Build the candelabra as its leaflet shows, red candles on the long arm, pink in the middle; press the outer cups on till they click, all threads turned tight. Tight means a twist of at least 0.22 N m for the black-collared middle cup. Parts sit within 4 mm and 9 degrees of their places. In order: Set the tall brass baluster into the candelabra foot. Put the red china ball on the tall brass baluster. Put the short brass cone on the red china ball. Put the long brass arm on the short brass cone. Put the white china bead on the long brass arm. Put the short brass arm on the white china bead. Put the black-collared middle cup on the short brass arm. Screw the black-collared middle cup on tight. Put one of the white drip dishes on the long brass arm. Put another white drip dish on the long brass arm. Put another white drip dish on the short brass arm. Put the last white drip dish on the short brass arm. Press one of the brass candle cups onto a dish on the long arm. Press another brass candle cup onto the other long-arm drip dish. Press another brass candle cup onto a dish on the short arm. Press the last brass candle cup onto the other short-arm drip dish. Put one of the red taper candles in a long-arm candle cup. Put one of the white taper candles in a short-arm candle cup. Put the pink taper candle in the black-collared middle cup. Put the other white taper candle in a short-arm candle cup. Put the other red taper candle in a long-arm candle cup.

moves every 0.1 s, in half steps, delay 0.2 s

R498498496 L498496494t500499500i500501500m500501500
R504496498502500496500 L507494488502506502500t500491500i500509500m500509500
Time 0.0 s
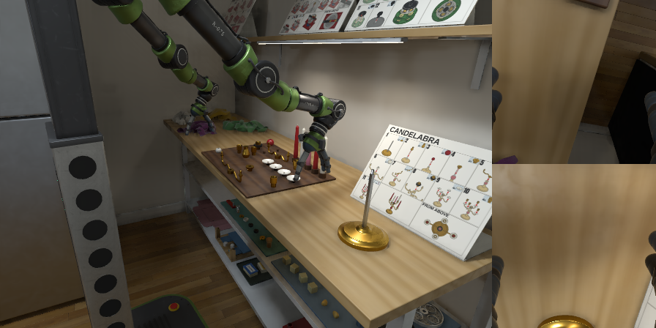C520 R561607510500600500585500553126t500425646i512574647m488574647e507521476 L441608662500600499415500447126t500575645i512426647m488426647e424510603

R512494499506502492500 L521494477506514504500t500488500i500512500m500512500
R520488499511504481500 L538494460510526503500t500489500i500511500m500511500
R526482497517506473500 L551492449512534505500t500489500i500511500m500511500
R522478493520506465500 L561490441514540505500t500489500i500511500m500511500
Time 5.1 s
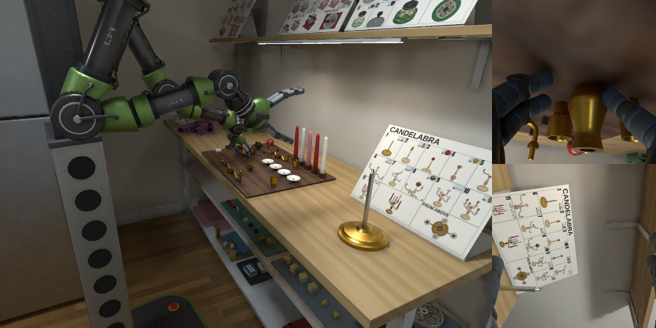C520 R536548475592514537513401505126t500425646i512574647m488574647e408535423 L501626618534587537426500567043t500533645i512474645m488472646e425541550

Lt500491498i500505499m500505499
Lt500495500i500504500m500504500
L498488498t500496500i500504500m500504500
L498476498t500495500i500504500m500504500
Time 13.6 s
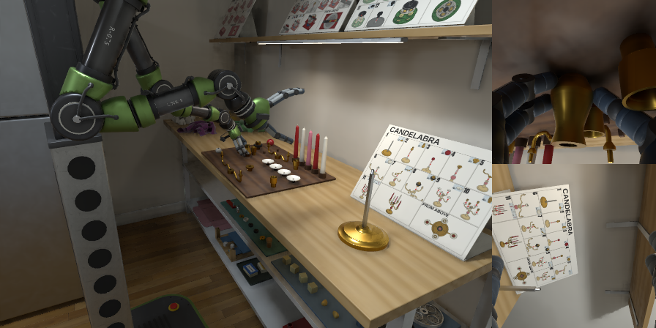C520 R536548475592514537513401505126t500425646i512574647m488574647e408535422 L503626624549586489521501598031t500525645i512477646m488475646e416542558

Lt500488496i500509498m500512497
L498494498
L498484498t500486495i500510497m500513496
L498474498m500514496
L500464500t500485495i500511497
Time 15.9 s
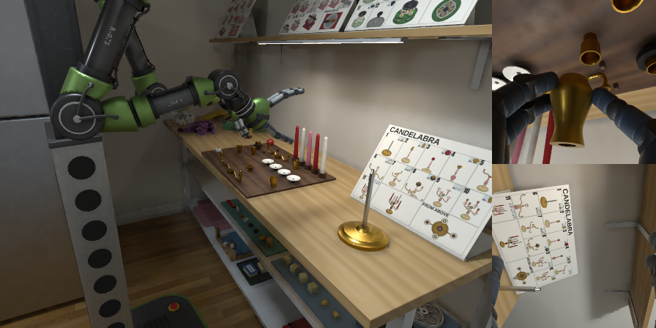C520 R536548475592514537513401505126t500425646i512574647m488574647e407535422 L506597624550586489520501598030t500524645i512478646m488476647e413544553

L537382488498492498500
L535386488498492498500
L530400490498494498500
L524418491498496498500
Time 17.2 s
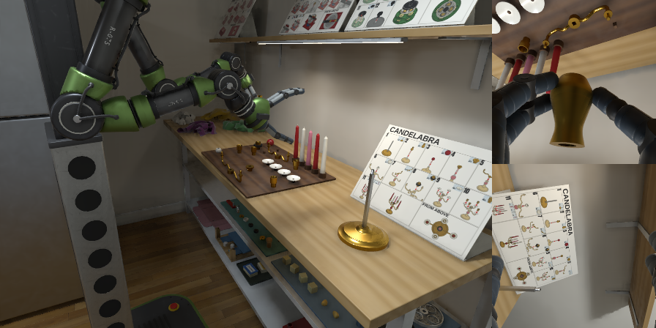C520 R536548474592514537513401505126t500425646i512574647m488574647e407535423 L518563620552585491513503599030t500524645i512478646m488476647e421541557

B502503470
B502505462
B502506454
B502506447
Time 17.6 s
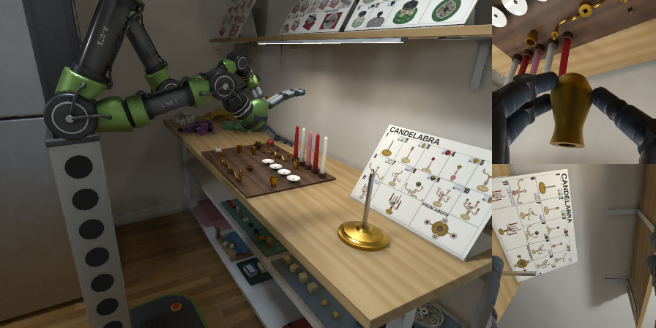C520 R535548465595514529513401504126t500425646i512574647m488574647e402535424 L529563612551585487520503598030t500524645i512478646m488476647e428541556

B502507441
B503508434
B503509429
B503509425
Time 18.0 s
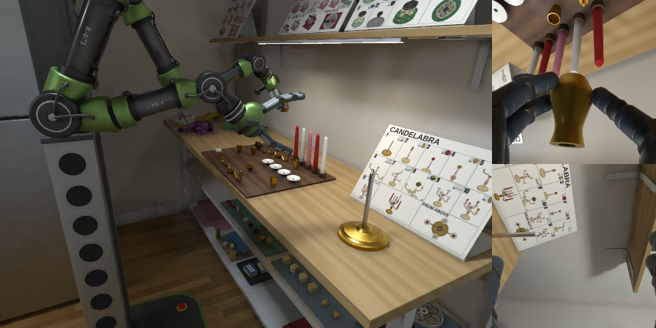C520 R530548446598514512514401502126t500425646i512574647m488574647e392535429 L550563591548585478537503593030t500524645i512478646m488476647e441541554

B503510422
B504510419
B504510417
B504510416
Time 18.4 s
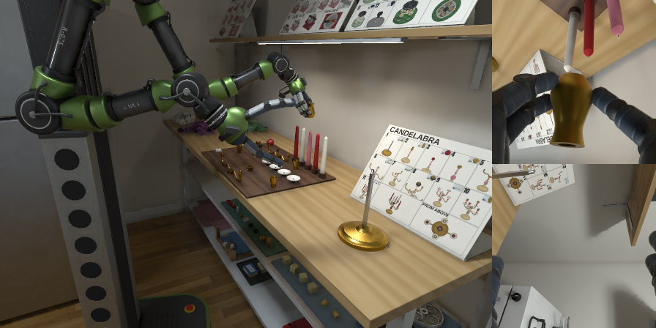C520 R519548422598514489514401499126t500425646i512574647m488574647e381535437 L572563559542585468557503582030t500524645i512478646m488476647e457541548

B504510417
B504510418
B504510421
B503509424
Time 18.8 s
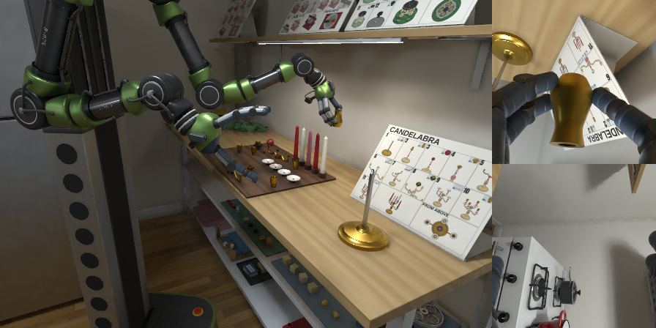C520 R501548400593514465513401495126t500425646i512574647m488574647e371535449 L587563520532585459576503565030t500524645i512478646m488476647e473541538

B503509428
B503508433
B503508439
B502507445
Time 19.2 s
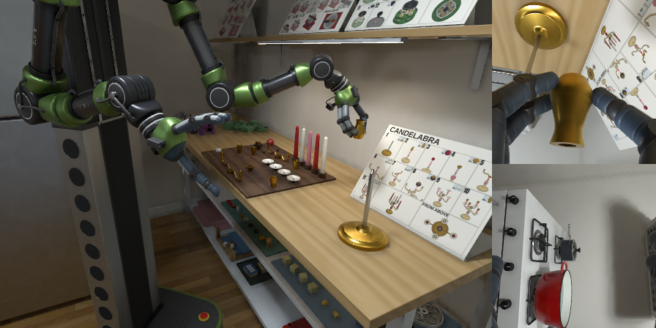C520 R481548385583514445512401493126t500425646i512574647m488574647e365535461 L591563483523585453588503547030t500524645i512478646m488476647e484541526

B502506452
B502504460
B501504468
B501503476
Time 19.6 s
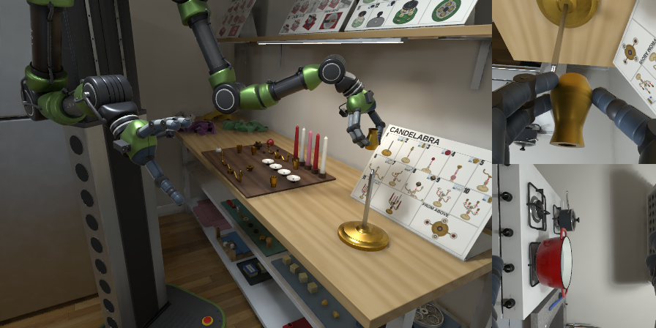C520 R467548378574514434511401491126t500425646i512574647m488574647e363535470 L590563459516585450594503534030t500524645i512478646m488476647e489541516

B501502485
hold
hold
hold
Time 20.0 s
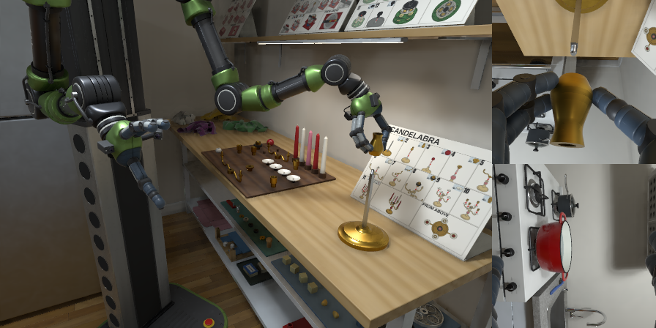C520 R461548376570514430510401491126t500425646i512574647m488574647e363535473 L588563450513585449596503529030t500524645i512478646m488476647e491541513

hold
L496510498
L496524496
L494536494500502500500
L496534494
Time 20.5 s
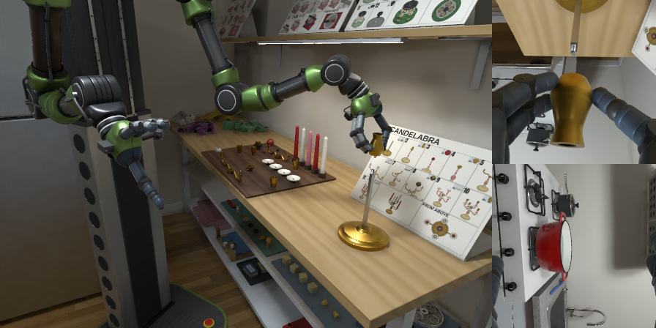C520 R462548376570514430510401491126t500425646i512574647m488574647e363535472 L588564450513585449596503529030t500524645i512478646m488476647e491541513

L496524498t500485496m500517494
L496510500
hold
hold
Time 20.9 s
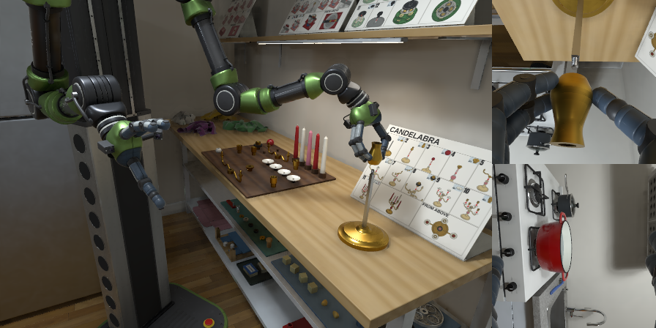C520 R462548376570514430510401491126t500425646i512574647m488574647e363535472 L588570449513585449596503528030t500524645i512478646m488476646e490541514

Lt500484495i500510497m500515495
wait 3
L498496500
hold
hold
L496500500
L496504500500498496500
L496508500500496494500
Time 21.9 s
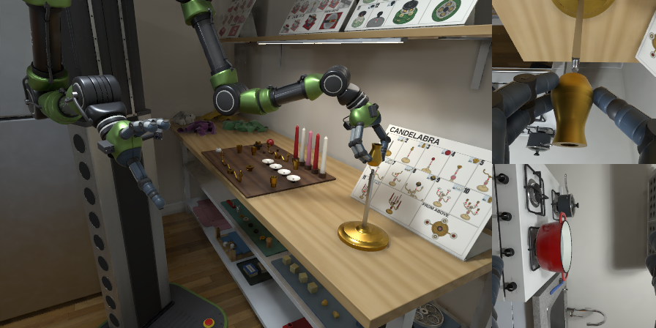C520 R462548376570514430510401491126t500425646i512574647m488574647e363535472 L588570449513585449596503528030t500525645i512479646m488476646e490541514

L496510500
L498510500500498496500
L498512500
L498512500
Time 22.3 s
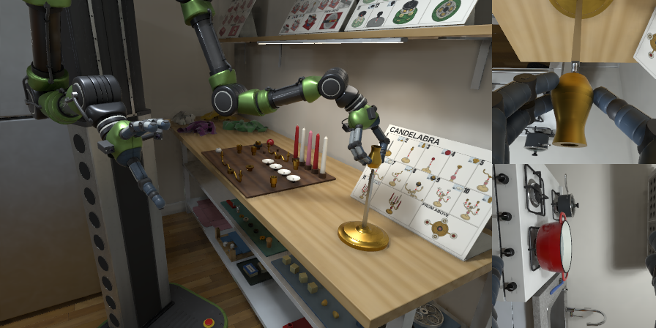C520 R462548376570514430510401491126t500425646i512574647m488574647e363535472 L588572449516585449595500530030t500525645i512479646m488476646e488542514

L498512502
L496510502
L496510502
L496510502
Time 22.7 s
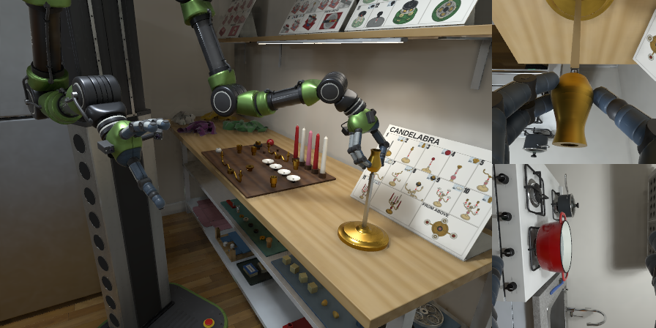C520 R462548376570514430510401491126t500425646i512574647m488574647e363535472 L588575449516585449595500530030t500525645i512479646m488476646e487542514

L498512502
L498512502
L498512502
L498508500
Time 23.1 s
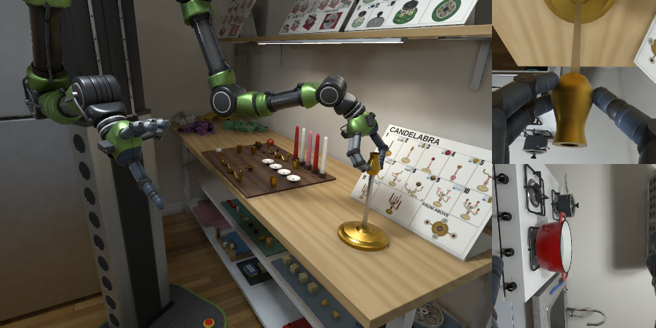C520 R462548376570514430510401491126t500425646i512574647m488574647e363535472 L588577449516585449595500530030t500525645i512479646m488476646e487542514

hold
hold
hold
L498518502i500509498
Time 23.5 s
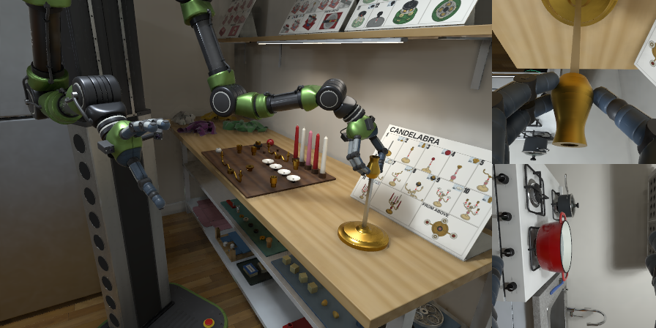C520 R462548376570514430510401491126t500425646i512574647m488574647e363535472 L588579449516585449595500530030t500525645i512479646m488476646e487542514

L498538502
L496560502
L498568502
L498572502t500485495
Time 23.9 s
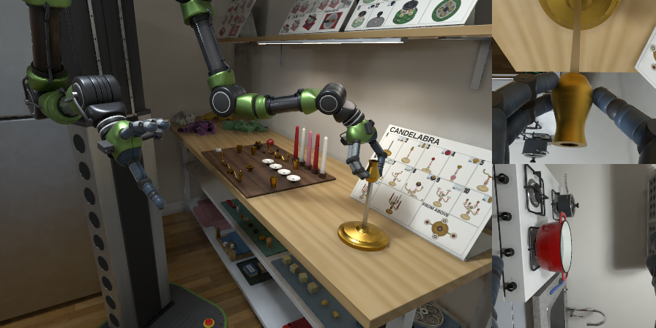C520 R462548376570514430510401491126t500425646i512574647m488574647e363535472 L588585449516585449595500530030t500525645i512478646m488476646e487543515

L498574502m500514495
L498574502
L498574502500498498500
L498574502
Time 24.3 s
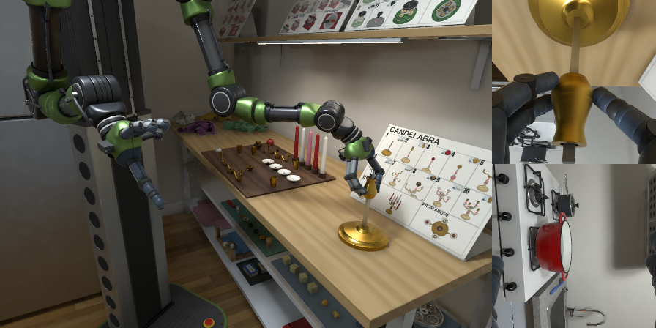C520 R462548376570514430510401491126t500425646i512574647m488574647e363535472 L588598449516585449595500530030t500525645i512478646m488476646e487543515

L496574502
L496570502
L498566502
L498552502
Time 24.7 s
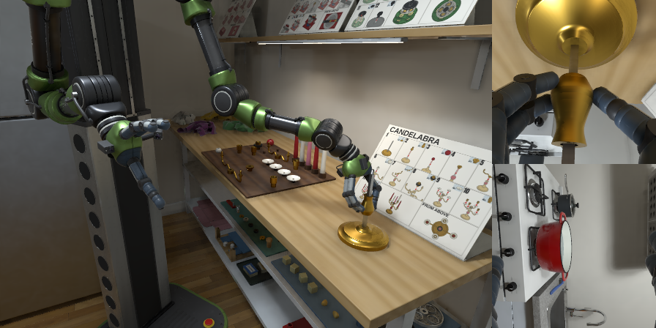C520 R462548376570514430510401491126t500425646i512574647m488574647e363535472 L588611449517585449595499531030t500524645i512478646m488476646e489542513

L498538502t500489497i500507498m500511497
L498520500t500496499i500502499m500504499
L498508500t500501500i500499500m500499500
Lt500502500i500498500m500498500
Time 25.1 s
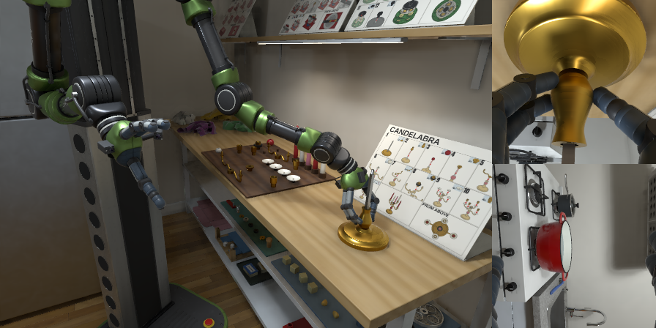C520 R462548376570514430510401491126t500425646i512574647m488574647e363535472 L588619449517585449595499531031t500525645i512478646m488476646e492540512

Lt500503500i500497500m500497500
Lt500504500i500496500m500496500
Lt500506500i500492500m500494500
Lm500496500
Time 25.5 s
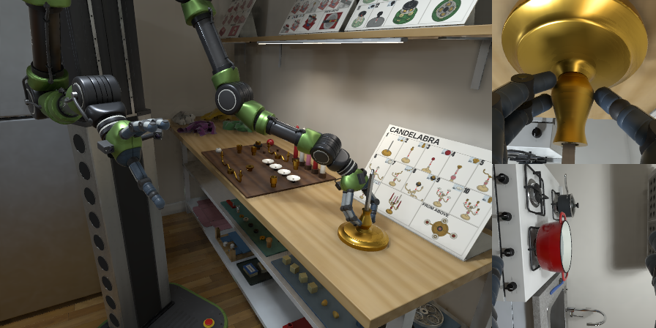C520 R462548376570514430510401491126t500425646i512574647m488574647e363535472 L588620449517584449595499531037t500528645i512475646m488473646e492540512

Lt500503500
Lm500499500
hold
hold
hold
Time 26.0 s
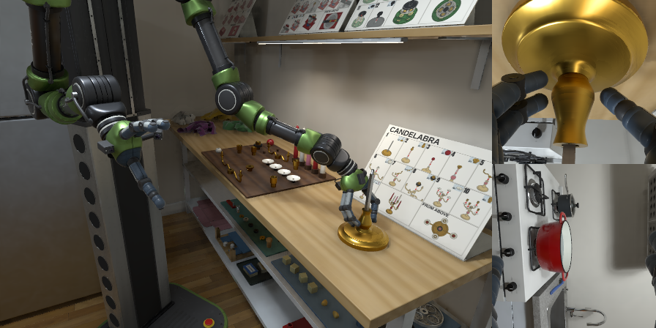C520 R462548376570514430510401491126t500425646i512574647m488574647e363535472 L588620449517585449595499531047t500533645i512468646m488469646e492540512

hold
L495482514
L489464529
L486440541
L484422543
L488398533
L491380522
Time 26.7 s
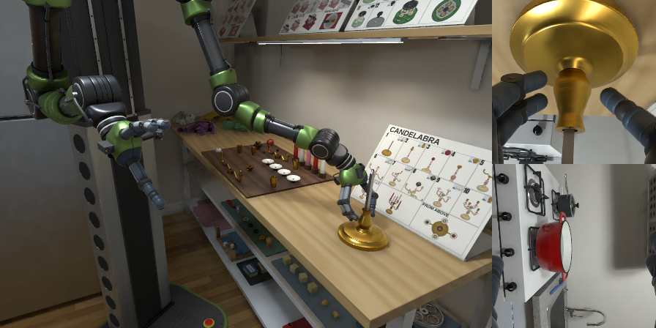C520 R462548376570514430510401491126t500425646i512574647m488574647e363535472 L587613454517585450595499531047t500533645i512468646m488469646e485543517

L495366514
L497362514
L501362526500498500500
L508370546500494500500t500504500i500496500m500495500
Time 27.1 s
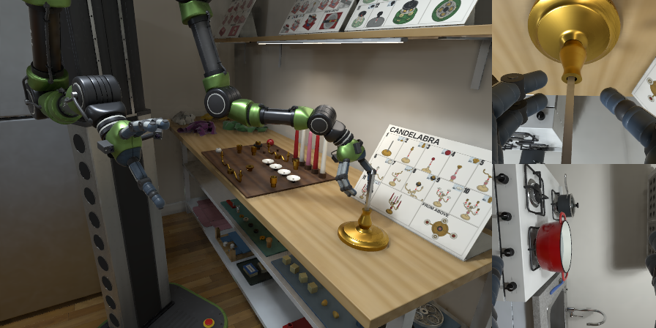C520 R462548376570514430510401491126t500425646i512574647m488574647e363535472 L585593458517584449595499531047t500533645i512468646m488469646e481545519

L520398575500488500500
L531430602500482502500m500496500
L540470620500476502500t500502500
L547496628500474500500
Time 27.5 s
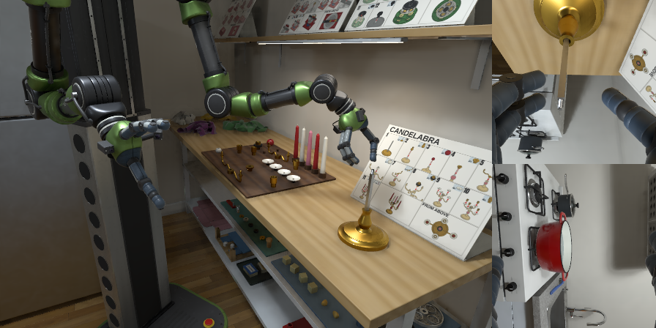C520 R462548376570514430510401491126t500425646i512574647m488574647e363535472 L587573466520584450594499535053t500536645i512465646m488465646e482545521

L547514630500474500500
L547520630500474500500
L547522632502474500500
L547522632502472500500
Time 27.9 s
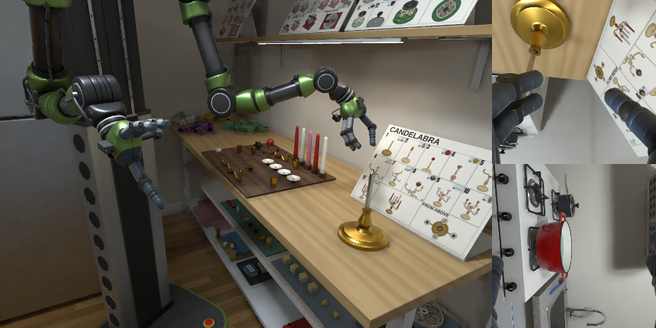C520 R462548376570514430510401491126t500425646i512574647m488574647e363535472 L596572488526584453587500548055t500537645i512465646m488464646e484545525

L547522632502472500500
L547522632502472500500
L545522632502474500500
L543522632502472500500
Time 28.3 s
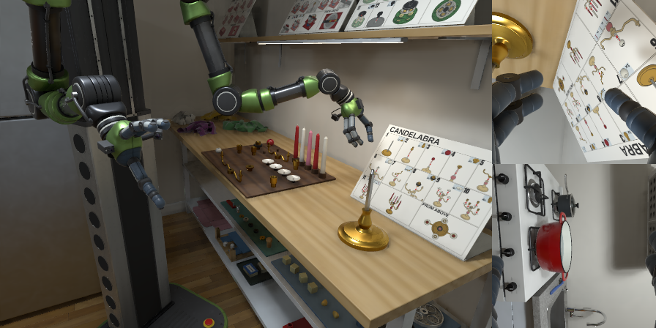C520 R462548376570514430510401491126t500425646i512574647m488574647e363535472 L604576511533585458579500562055t500537645i512464646m488464646e488544529

L537524632500472500500
L531522635500470500500
L521524637502470500500
L515524637502470500500
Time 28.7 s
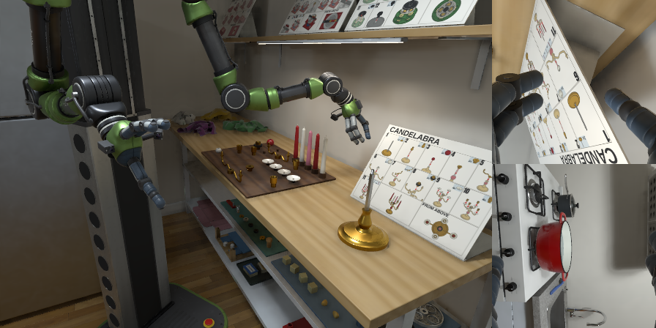C520 R462548376570514430510401491126t500425646i512574647m488574647e363535472 L612581533539585464568500573055t500537645i512464646m488464646e494541534

L505526636502470500500
L497524636502468500500
L485526637502468500500
L475524635502468500500
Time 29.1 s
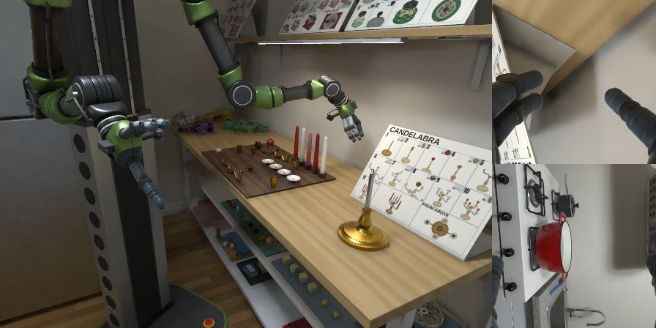C520 R462548376570514430510401491126t500425646i512574647m488574647e363535472 L615585557544585472554500584055t500537645i512464646m488464646e497540540

L463524632502468500500
L453526631502468502500
L442526625500468502500
L434526622500468502500
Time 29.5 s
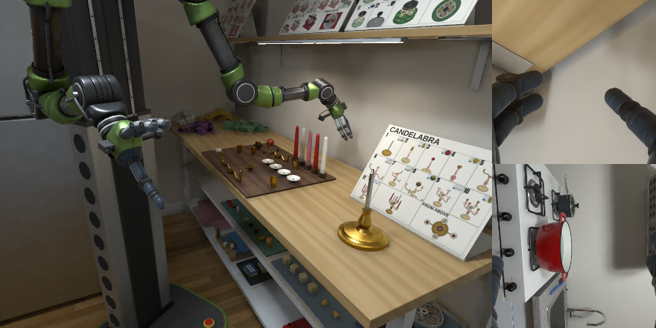C520 R462548376570514430510401491126t500425646i512574647m488574647e363535472 L612590580548585481537500593055t500537645i512464646m488464646e497539545

L426526616500468500500
L418524612502468500500
L409522607502470500500
L405522603502472502500
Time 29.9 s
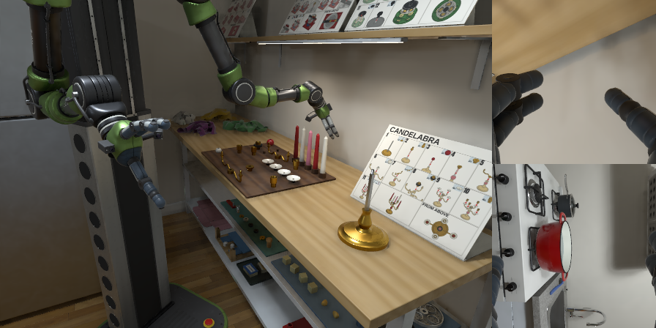C520 R462548376570514430510401491126t500425646i512574647m488574647e363535472 L601595602550586490519501598055t500537645i512464646m488464646e493540550

L399524597500472502500
L397522594500472502500
L393522590500472500500
L391520590502474500500
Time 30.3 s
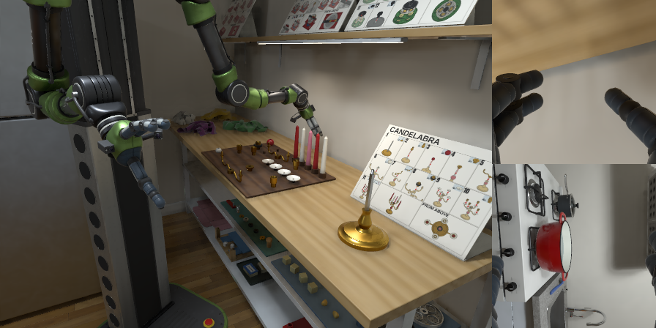C520 R462548376570514430510401491126t500425646i512574647m488574647e363535472 L585599620551586498502500600055t500537645i512464646m488464646e486542552

L391520590502474500500
L390522588500474502500
L392522588500472502500
L392520588500472502500
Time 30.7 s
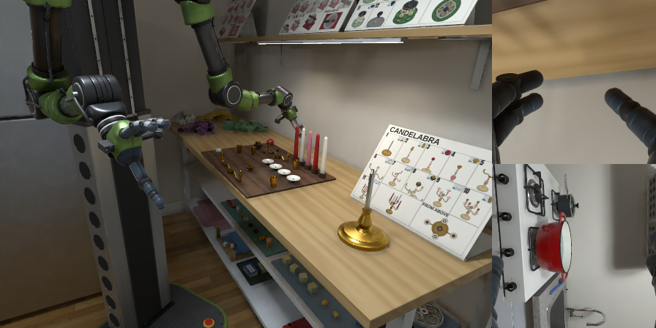C520 R462548376570514430510401491126t500425646i512574647m488574647e363535472 L567603636551586506487500599055t500537645i512464646m488464646e480543554

L392522588500472502500
L392522588500474502500
L394526586500474500500
L404530577502476500500
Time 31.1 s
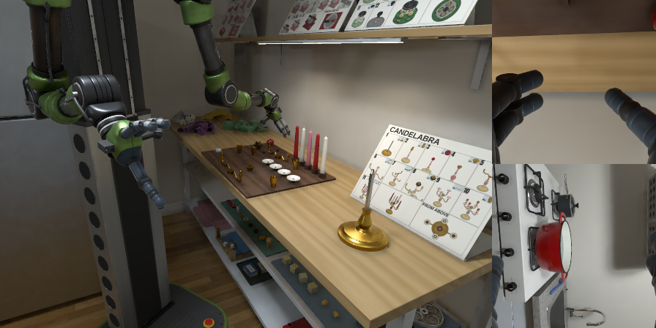C520 R462548376570514430510401491126t500425646i512574647m488574647e363535472 L549607651548587514471501596055t500537645i512464646m488464646e477542558

L429540556502482502500
L458546532
L481536511
L494518502500498500500
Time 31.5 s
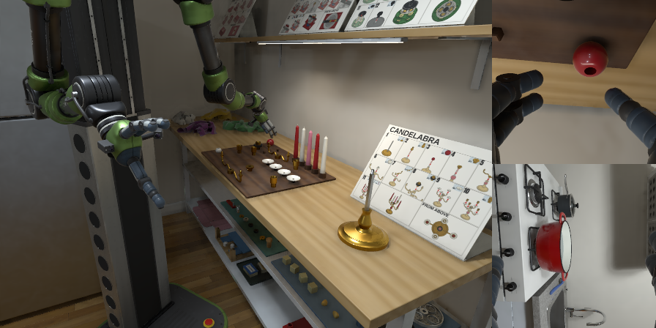C520 R461548376570514430510401491126t500425646i512574647m488574647e363535472 L534613664546587520459501591055t500537645i512464646m488464646e476540564

L498504498
hold
hold
hold
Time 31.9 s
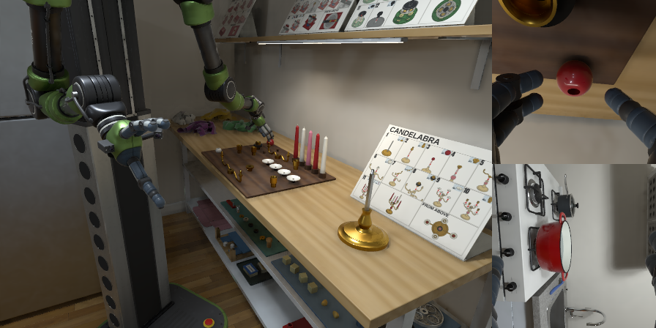C520 R462548376570514430510401491126t500425646i512574647m488574647e363535472 L532617665545587520458500591055t500537645i512464646m488464646e477540565

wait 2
L502498498
hold
L500498498
hold
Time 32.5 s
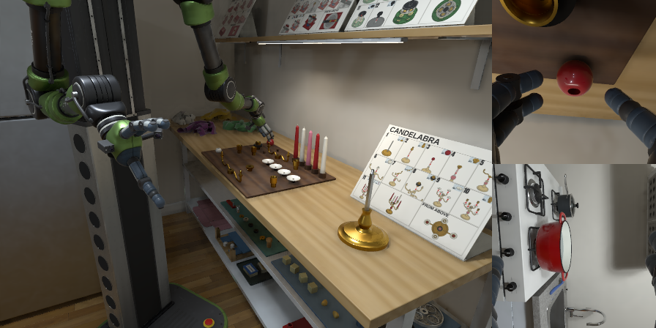C520 R462548376570514430510401491126t500425646i512574647m488574647e363535472 L533617665545587520458500591055t500537645i512464646m488464646e477540565

hold
L502510502
L506520504502500500500
L510530507
L512532507t500496500i500504500m500504500
L514532507t500488500i500512500m500512500
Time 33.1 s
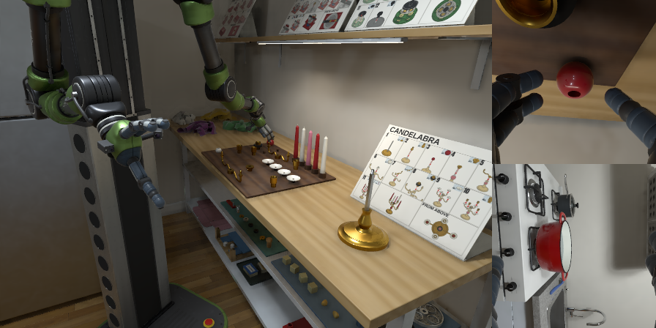C520 R461548376570514430510401491126t500425646i512574647m488574647e363535472 L533619665545587521458500591055t500537645i512464646m488464646e478539567

L514528505t500488500
Lt500498500i500501500m500501500
L504508500t500492498i500506499m500506499
Lt500486495i500510497m500511497
